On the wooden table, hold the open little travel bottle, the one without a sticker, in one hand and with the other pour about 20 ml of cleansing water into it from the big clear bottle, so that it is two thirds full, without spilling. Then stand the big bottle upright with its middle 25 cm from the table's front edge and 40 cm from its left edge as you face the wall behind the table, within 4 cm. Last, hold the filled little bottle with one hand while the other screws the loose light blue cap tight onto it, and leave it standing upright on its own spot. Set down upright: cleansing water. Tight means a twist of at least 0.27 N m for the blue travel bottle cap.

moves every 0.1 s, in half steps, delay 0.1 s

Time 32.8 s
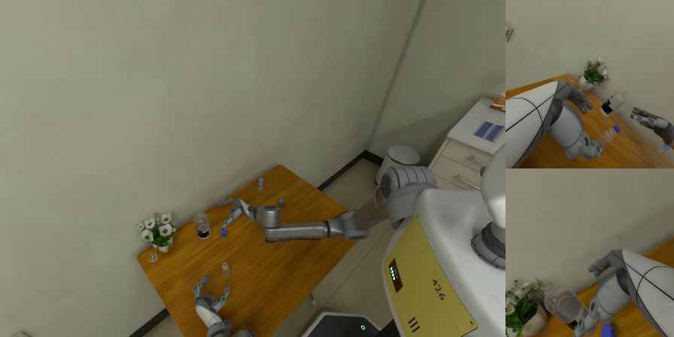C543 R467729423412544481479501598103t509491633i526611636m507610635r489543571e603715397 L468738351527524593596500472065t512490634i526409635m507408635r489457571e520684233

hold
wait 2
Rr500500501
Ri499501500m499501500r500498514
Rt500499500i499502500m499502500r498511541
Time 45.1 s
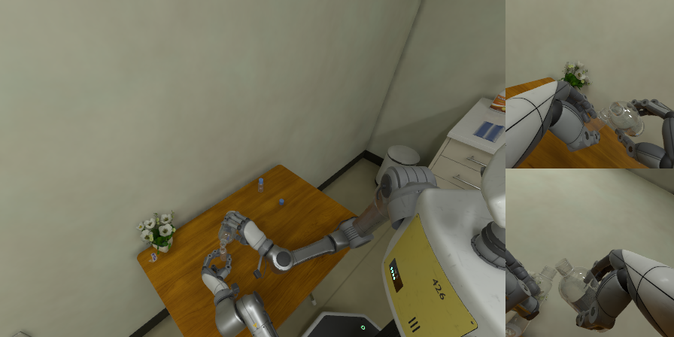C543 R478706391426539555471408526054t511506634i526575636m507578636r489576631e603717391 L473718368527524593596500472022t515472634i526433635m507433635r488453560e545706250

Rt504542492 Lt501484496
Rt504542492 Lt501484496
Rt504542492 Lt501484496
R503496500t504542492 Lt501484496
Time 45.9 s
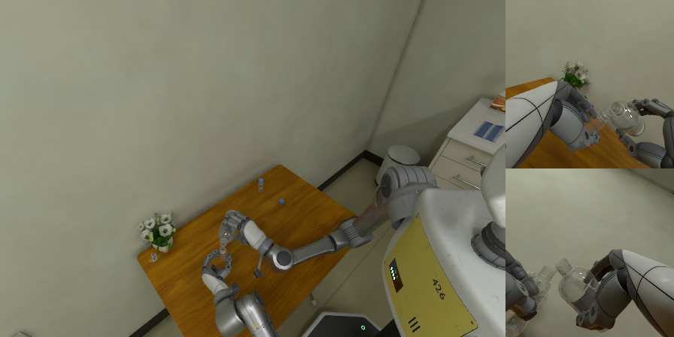C543 R478706391426539555471408525054t511506634i526575636m507578636r489576631e603717391 L473718368527524593596500472022t515472634i526433635m507433635r488453560e545706250

R503496497t504542492 Lt501484496
Rt504542492 Lt501484496
Rt504542492 Lt501484496
Rt504542492 Lt501484496
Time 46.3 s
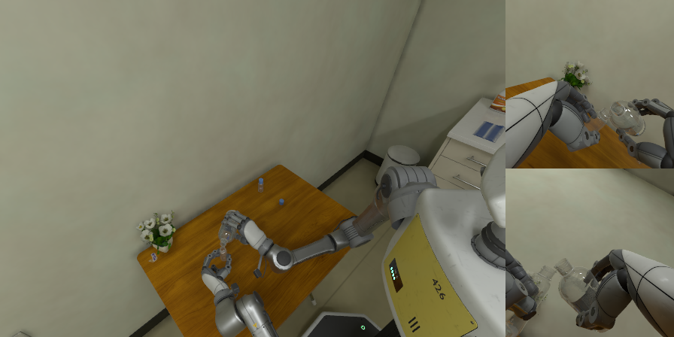C543 R478706391426538556471408525054t511506634i526575636m507578636r489576631e603717391 L473718368527524593596500472022t515472634i526433635m507433635r488453560e545706250

Rt504542492 Lt501484496
Rt504542492 Lt501484496
Rt504542492 Lt501484496
Rt504542492 Lt501484496
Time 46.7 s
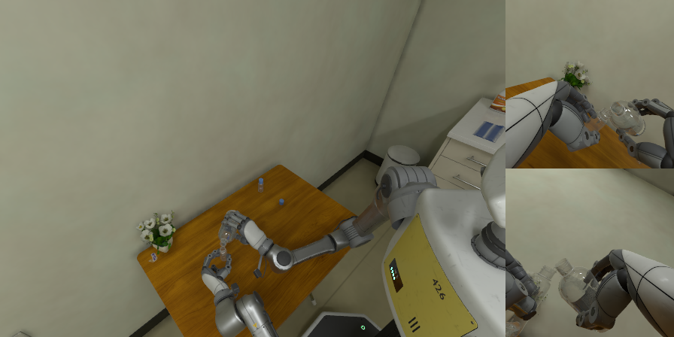C543 R478706391426538556471408525054t511506634i526575636m507578636r489576631e603717391 L473718368527524593596500472022t515472634i526433635m507433635r488453560e545706250

Rt504542492 Lt501484496i498506498
R502496499502500499500t504542492 Lt501484496
Rt504542492 Lt501484496
R502494499504500499500t504542492 Lt501484496
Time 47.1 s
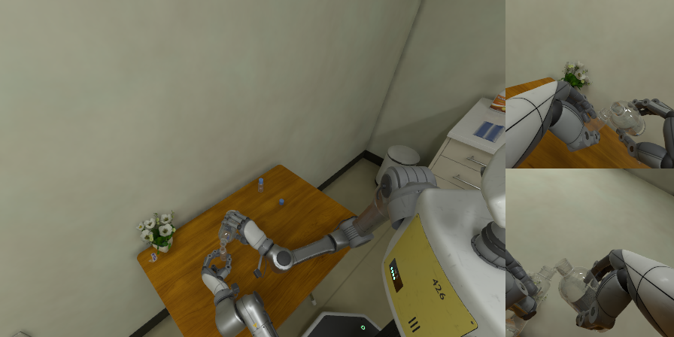C543 R478706391426538556470408524054t511506634i526575636m507578636r489576631e603717391 L473718368527524593596500472022t515471634i525433635m507433635r488453560e545706250

Rt504542492 Lt501484496
R503496497t504542492 Lt501484496
Rt504542492 Lt501484496
Rt504542492 Lt501484496
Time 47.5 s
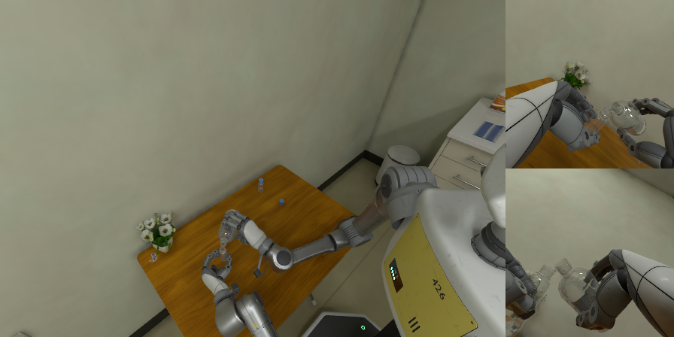C543 R478705391427538556470407523054t511506634i526575636m507578636r489576631e603717392 L473718368527524593596500472022t515471634i525433635m507433635r488453560e545706250

Rt504542492 Lt501484496
Rt504542492 Lt501484496
Rt504542492 Lt501484496
Rt504542492 Lt501484496
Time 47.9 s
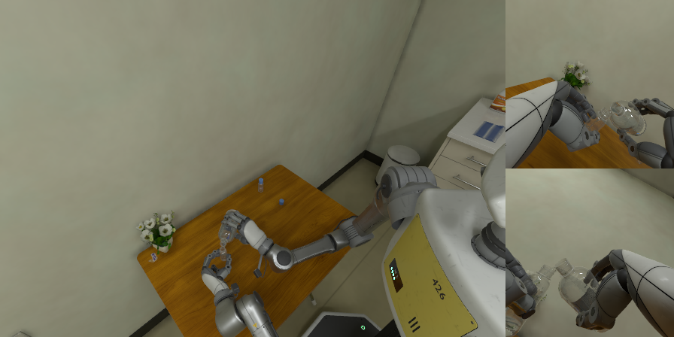C543 R478705391427538556470407523054t511506634i526575636m507578636r489576631e603717392 L473718368527524593596500472022t515471634i525433635m507433635r488453560e545706250

Rt504542492 Lt501484496
Rt504542492 Lt501484496
Rt504542492 Lt501484496
Rt504542492 Lt500484496
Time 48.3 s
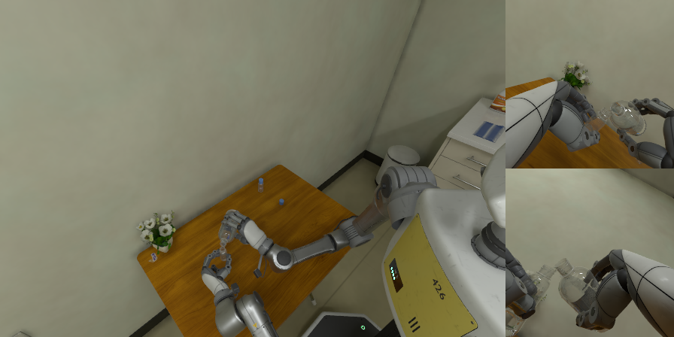C543 R478705391427538556470407523054t511506634i526575636m507578636r489576631e603717392 L473718368527524593596500472022t515471634i525433635m507433635r488453560e545706250

R503496497501500502500t504542492 Lt500484496
Rt504542492 Lt500484496
R502496499t504542492 Lt500484496
Rt504542492 Lt500484496
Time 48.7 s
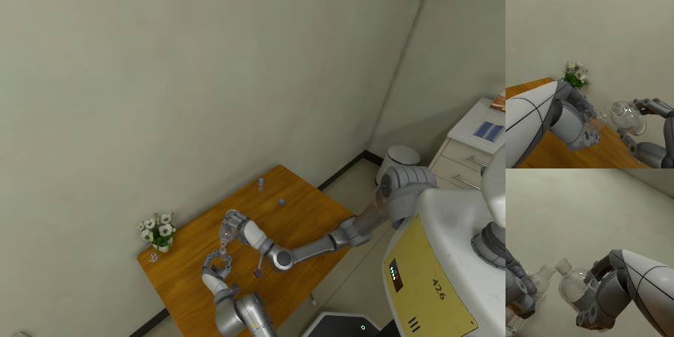C543 R479705391426537556470407522054t511506634i526575636m507578636r489576631e603717392 L473718368527524593596500472022t515471634i525433635m507433635r488453560e545706250

Rt504542492 Lt500484496
Rt504542492 Lt500484496
Rt504542492 Lt500484496
Rt504542492 Lt501484496i499508498
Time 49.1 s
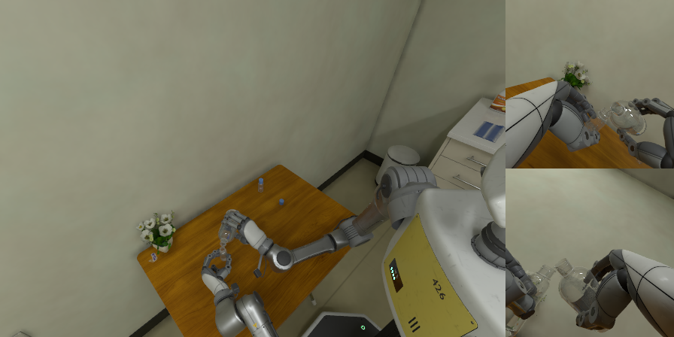C543 R478705391426537556470407522054t511506634i526575636m507578636r489576631e603717392 L473718368527524593596500472022t515471634i525433635m507433635r488453560e545706250

Rt504542492 Lt501484496
Rt504542492 Lt501484496
Rt504542492 Lt501484496
Rt504542492 Lt501484496
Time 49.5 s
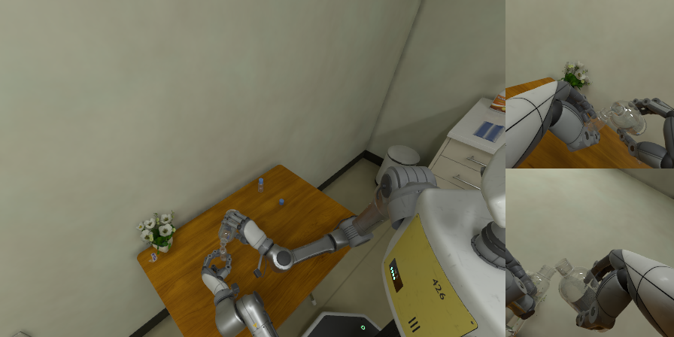C543 R478705391426537557470407522054t511506634i526575636m507578636r489576631e603717392 L473718368527524593596500472022t515472634i525433635m507433635r488453560e545706250

Rt504542492 Lt501484496
Rt504542492 Lt501484496
R503496497502502499500t504542492 Lt501483496
Rt504542492 Lt501483496
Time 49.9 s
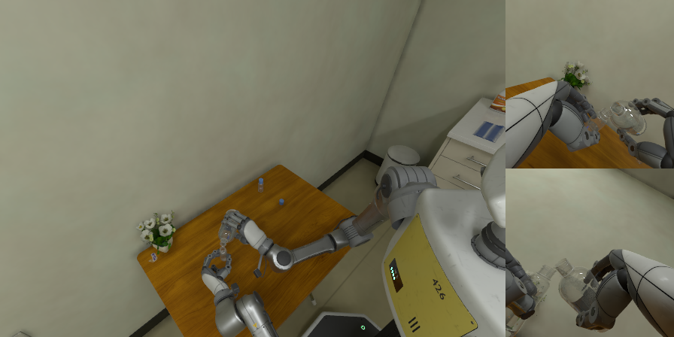C543 R478705391426537557470407522054t511506634i526575636m507578636r489576631e603717392 L473718368527524593596500472022t515472634i525433635m507433635r488453560e545706250

R502496496500500500500t504542492 Lt501483496
Rt504542492 Lt501483496i499508498
R502500496494500502500t504542492 Lt501483495m499509497
R502504496487500503500t504542492 Lt501483495
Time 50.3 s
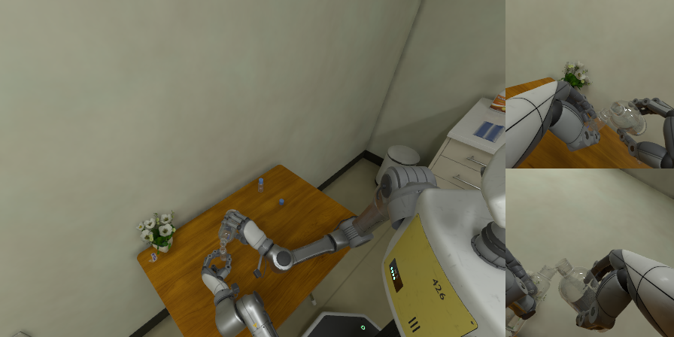C543 R478705391427537557470407522054t511506634i526575636m507578636r489576631e603717391 L473718368527524593596500472022t515471634i525433635m507433635r488453560e545706250

R502504496484500503500t504542492 Lt501483496
R503504497486500505500t504542492 Lt502483496i499509497
R503504497486500505500t504542492 Lt502483496
R502502499487500503500t504542492 Lt502483496
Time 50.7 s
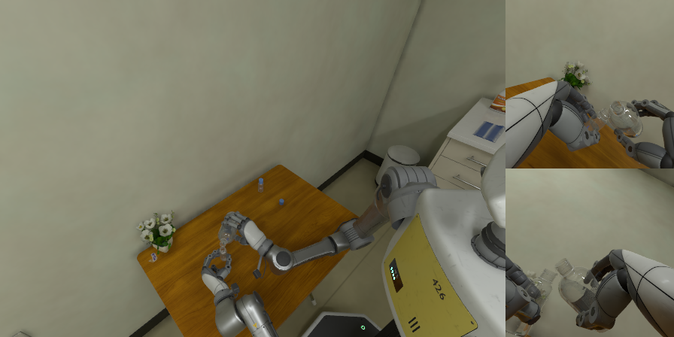C543 R478707391426541553473409532054t511506634i526575636m507578636r489576631e603717389 L473718368527524593596500472022t515472634i525433636m507433635r488453560e545706250

R502500499493500501500t504542492 Lt502482496
Rt504542492 Lt502482496
Rt504542492 Lt502482496m500509497
R503496497t504542492 Lt502482495
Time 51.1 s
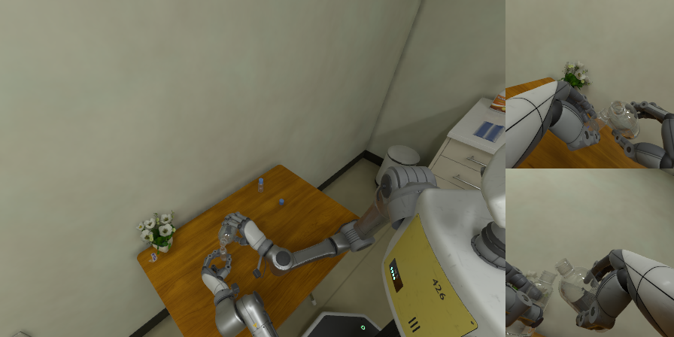C543 R478708391425543550474411538054t511506634i526575636m507578636r489576631e604718388 L473718368527524593596500472022t515472634i526434635m507433635r488453560e545706250

Rt504542492 Lt502482495i499509498
Rt504542492 Lt502481495m499510496
Rt504542492 Lt502482495
Rt504542492 Lt502481495i498510497
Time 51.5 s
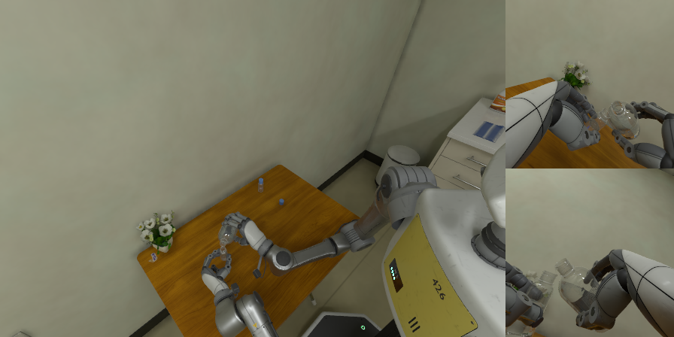C543 R478708391425543550474411538054t511506634i526575636m507578636r489576631e604718388 L473718368527524593596500472022t515472635i526434636m507433636r488453560e545706250

Rt504542492 Lt502481495
Rt504542492 Lt502481495
Rt504542492 Lt502481495
Rt504542492 Lt502481495
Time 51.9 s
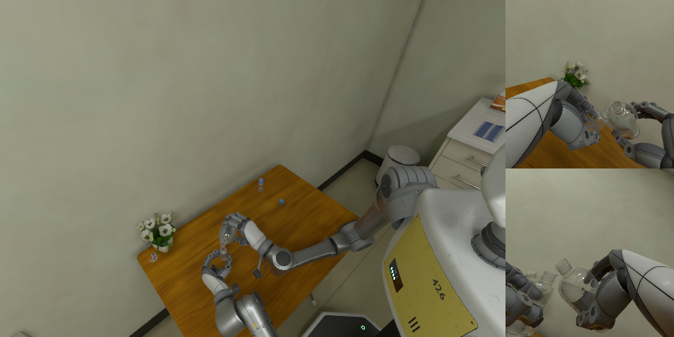C543 R478708391425543550474411538054t511506634i526575636m507578636r489576631e604718388 L473718368527524593596500472022t515472635i526434636m507433636r488453560e545706250

Rt504542492 Lt502481495
Rt504542492 Lt502481495
Rt504542492 Lt502481495
Rt504542492 Lt502481495
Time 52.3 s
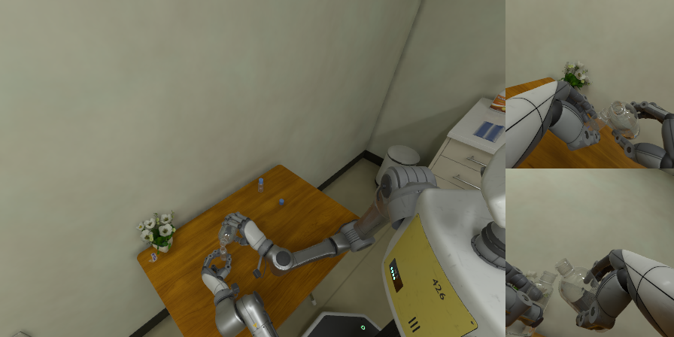C543 R478708391425543550474411538054t511506634i526575636m507578636r489576631e604718388 L473718368527524593596500472022t515472635i526434636m507433636r488453560e545706250

R503498500496500501500t504542492 Lt502481495
R504502502490500504500t504542492 Lt502481495
R505506506483500504500t504542492e502500499 Lt502481495
R508510509476500505500t504542492e506502498 Lt502481495
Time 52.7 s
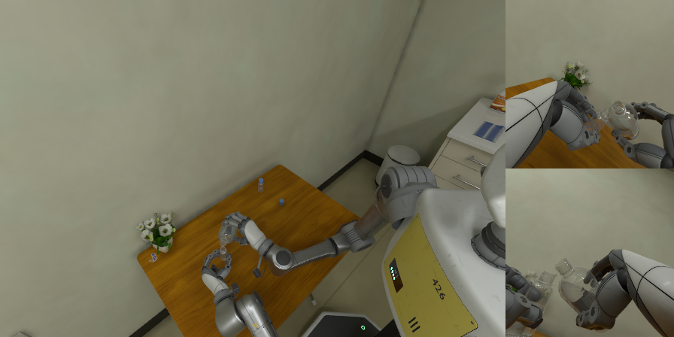C543 R478708391425544548475412541054t511506634i526575636m507578636r489576631e604718387 L473718368527524593596500472022t515472635i526434636m507433636r488453560e545706250

R512512511468498506500t504542492m499486496 L502502499t502481495
R519512510466496506500t504542492 L502510499t502481495
R524512506466492503500t504542492 L502520499t502481495
R530510503467490502500t504542493i497476493 L503528497t502481495
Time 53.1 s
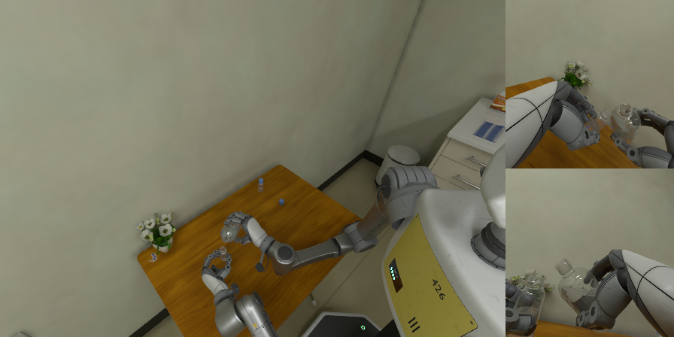C543 R480711393422550539477421556054t511506634i526575636m507578636r489576631e608718387 L473719368527524593596500472022t515472635i526434636m507433636r488453560e545706250

R532510504467488502500t504542493 L503534497t502481495
R534510502466488501500t504543492 L503536500t502481495
R535510501466486501500t504543492e548488519 L502536499t502481495
R537508500469486501500t504543492i496476492 L502538499t502481495
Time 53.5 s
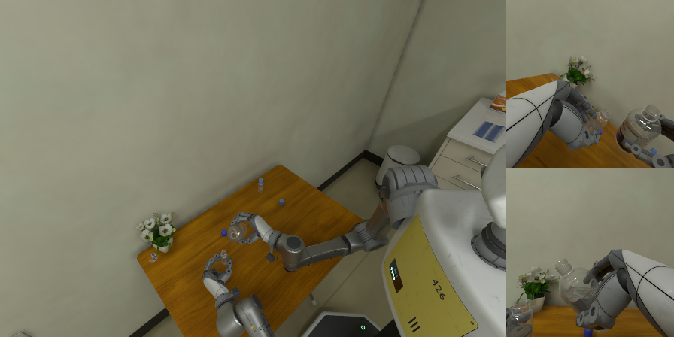C543 R486715393419557516472439575054t511506634i526575636m507578636r489576631e618717388 L473727369527524593596500472022t515472635i526434636m507433636r488453560e543705249

R538508501469486501500t504543492 L502538499t502481495
R538510501467484499500t504543492 L505536503500502500500t502481495e420440485
R535510501466484501500t504543492 L502538499500500500500t502481495e397414489
R534512502466486501500t504543492i498475492 L494542490t502481495e424430508
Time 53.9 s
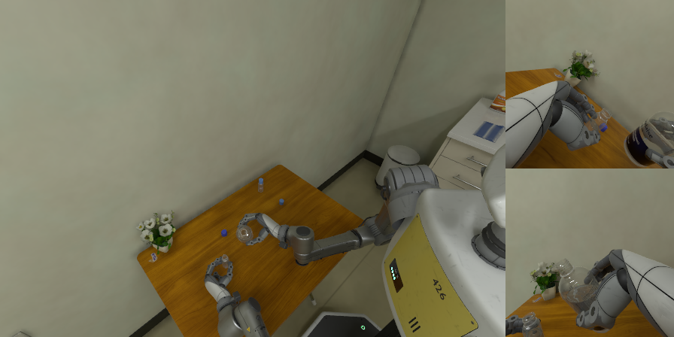C543 R494718393419558492463459583054t511506634i525575636m507578636r489576631e629713393 L474735370528523593596500472022t515472635i526434636m507433636r488453560e533698247

R535514501467486499500t504543492 L498538491t502481495
R537516500467484499500t504543492 L503532497t502481495
R537520500469484501500t504543492 L503526500t502481495
R535526501469486501500t504543492e538472525 L503520500t502481495
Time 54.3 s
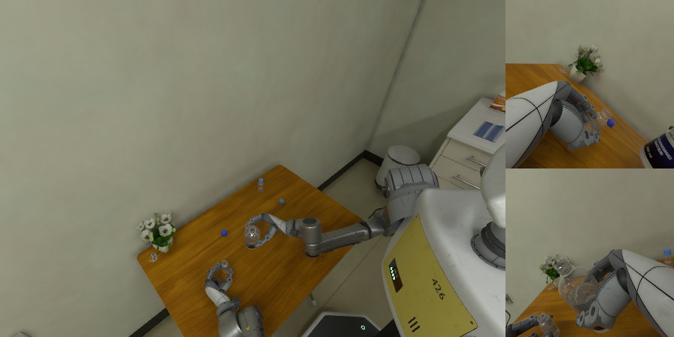C543 R501721392421553469453481586054t511506634i526575636m507578636r489576631e639708399 L473744368527524593596500473022t515472635i526434636m507433636r488453560e523689250

R530540501473488500500t504543492e530482511 L502512499498500501500t502481495
R521556500479490500500t504543492 L502508499t502481495
R514556498487494501500t504543492 L503508497t502481495
R507544499t504543492 L503506497t502481495
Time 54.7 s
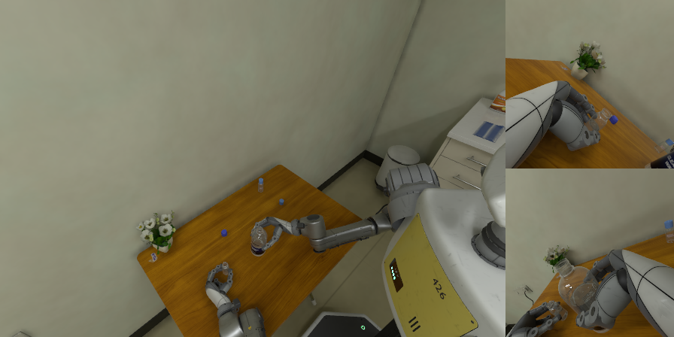C543 R507730392425544451445498584054t511506634i526575636m507578636r489576631e645705399 L473748369527524593596500472022t515472635i526434636m507433636r488453560e523688254

R504528499t504543492 Lt502481495
R502518499t504543492 L502502499t502481495
R502510499t504543492 Lt502481495
Rt504543492 Lt502481495
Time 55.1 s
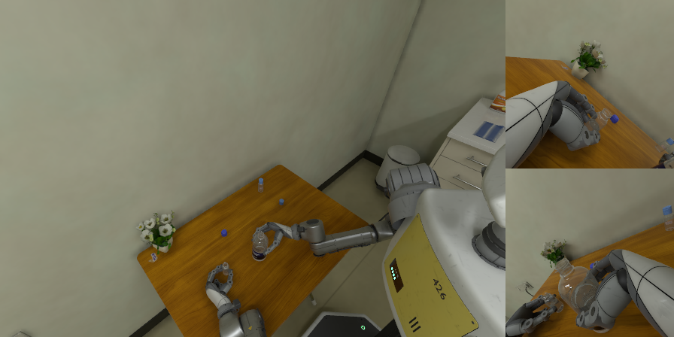C543 R508738392425543450444500583054t511506634i526575636m507578636r489576631e646707392 L473748369527524593596500472022t515472635i526434636m507433636r488453560e524688255

Rt504543492 Lt502481495
Rt504543492 Lt502481495
Rt504543492 Lt502481495
Rt504543492 Lt502481495
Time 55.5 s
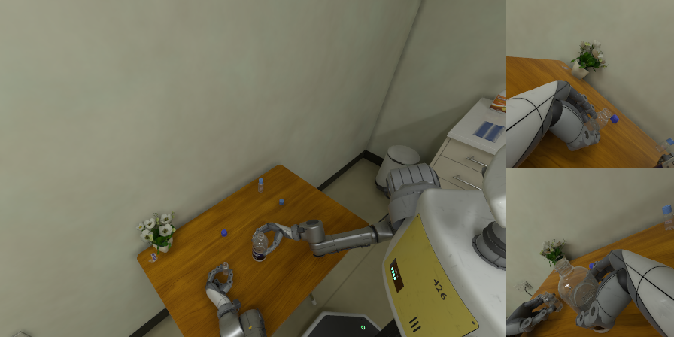C543 R508738392425543450444500583054t511506634i526575636m507578636r489576631e645707392 L473748369527524593596500472022t515472635i526434636m507433636r488453560e523688255

Rt504543492 Lt502481495
Rt504543492 Lt502481495
Rt504543492 Lt502481495
Rt504543492 Lt502481495
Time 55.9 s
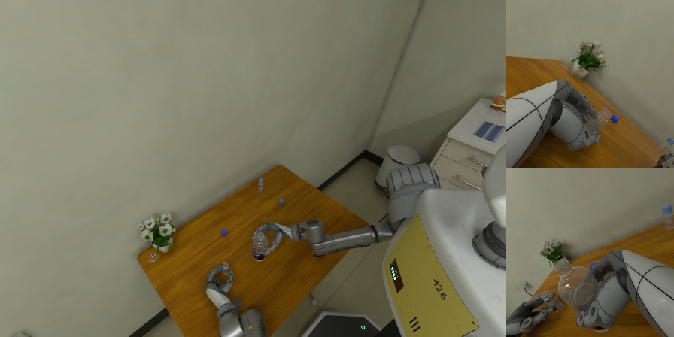C543 R508738392425543450444500583054t511506634i526575636m507578636r489576631e645707392 L473748369527524593596500472022t515472635i526434636m507433636r488453560e523688255

Rt504543492 Lt502481495
Rt503538494i497478493m499487496 Lt502480495
Rt501518500i499490498m500494499r500498500 Lt503475493i498513496m499513495
Rt500499500i500501500m501500500r500501500 Lt503474492i498513495
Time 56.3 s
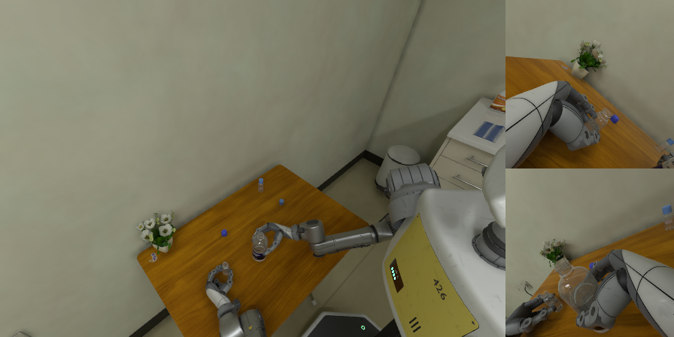C543 R508738392425543450444500583054t511506634i526575636m507578636r489576631e645707392 L473748369527524593596500472022t515472635i526434636m507433636r488453560e523688255

Rm500501500 Lt503474492
Ri500501500r500501500 Lt503474492
Rt500501500m500501500r500501500 Lt503474492
Rt500499500i500501500m500502500r500502500 Lt503474492
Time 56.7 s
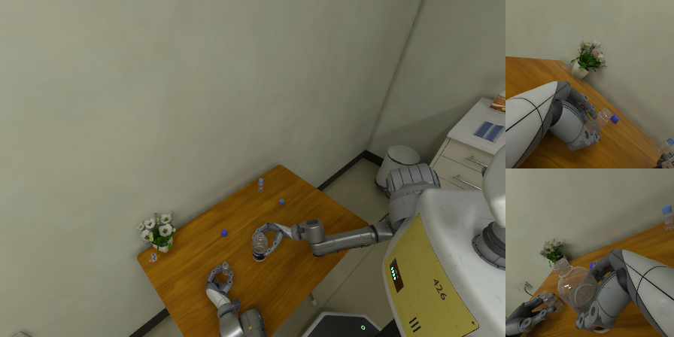C543 R508738392425543450444500583059t511504634i526577637m507580636r489577631e645707392 L473748369527524593596500472021t515472635i527434636m507434636r488453560e523688255

Rt499497499i500506499m500507499r500507500 Lt503474492
Rt499496499i499512498m500512499r500513500 Lt503474492
Rt499496500i499516499m500513499r500514500 Lt503474492
Rt499495501i499515500m500512500r500514500 Lt503474492
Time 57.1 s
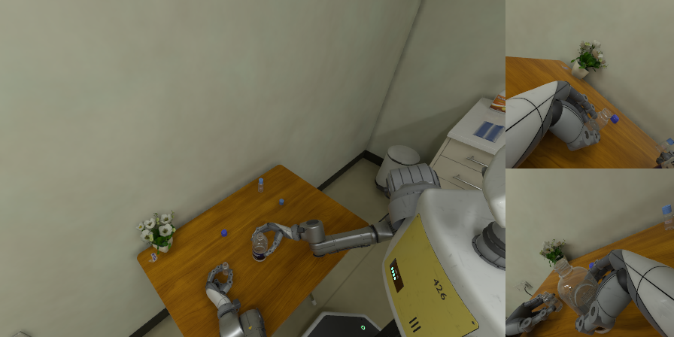C543 R508738392425543450444500583068t511501633i526583636m507587635r489585632e645707392 L473748369527525593596500472021t515472635i527434636m507434636r488453560e523688255

Rt499494501i500513500m499510500r500512500 Lt503474492
Ri500508500m499508500r500509500 Lt503474492
Rt500499500 Lt503474492
Rt500501500m500502500 Lt503474492i497513496
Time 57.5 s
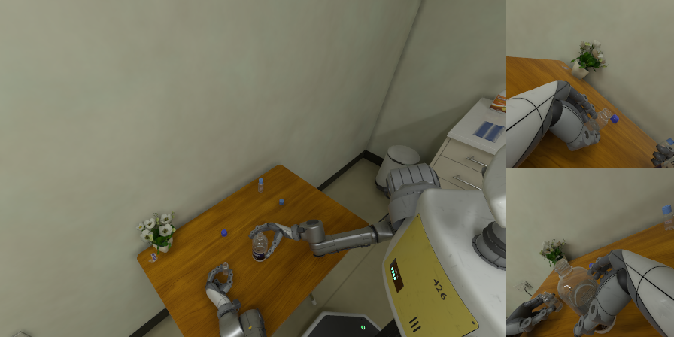C543 R508738392425543450444500583091t509494634i525601635m506601635r489601632e646707392 L473748369527525593596500472021t515472635i527434636m507434636r488453560e523688255

Rt500502500 Lt503474492
Rt500502500 Lt503474492
Rt500503500 Lt503474492
Rt500503500 Lt503474492
